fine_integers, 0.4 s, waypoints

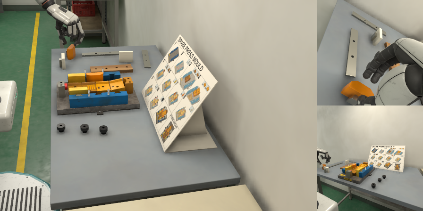R 430 440 87, 3 -1 -100, 94 -34 3, 39, tips 21 36 177, 33 96 178, 9 97 178, -14 57 93, -30 55 84. Base. Camera 409 -1281 750, 24 82 -52, 97 -25 6
43017,43957,8683,25499,17840,253,3871,2133,3616,17676,3320,9573,17784,883,9662,17758,-1415,5738,9348,-2996,5545,8434,0,0,0

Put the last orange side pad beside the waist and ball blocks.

43297,43821,6029,25509,17832,239,3841,2117,3624,17676,3318,9485,17793,880,9575,17740,-1420,5739,9347,-3011,5553,8351,7,12,-2
